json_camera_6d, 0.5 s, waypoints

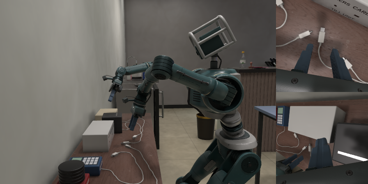R -170 46 1467, -27 83 -49, -36 38 85, 0. L -35 188 1281, -32 95 8, -17 -14 97, 36. Base. Camera 1269, -2 -99 -15
{"right": {"position": [-0.170, 0.046, 1.467], "rotation": [-0.895, -0.401, -0.195, -0.357, 0.382, 0.852], "gripper": 0.000}, "left": {"position": [-0.035, 0.188, 1.281], "rotation": [-0.933, -0.293, -0.208, -0.174, -0.139, 0.975], "gripper": 0.036}, "base": [0.000, 0.000, 0.000]}

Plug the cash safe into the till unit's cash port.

{"right": {"position": [-0.170, 0.046, 1.467], "rotation": [-0.895, -0.402, -0.194, -0.356, 0.382, 0.853], "gripper": 0.000}, "left": {"position": [-0.050, 0.246, 1.285], "rotation": [-0.915, -0.295, -0.274, -0.242, -0.139, 0.960], "gripper": 0.027}, "base": [0.000, 0.000, 0.000]}
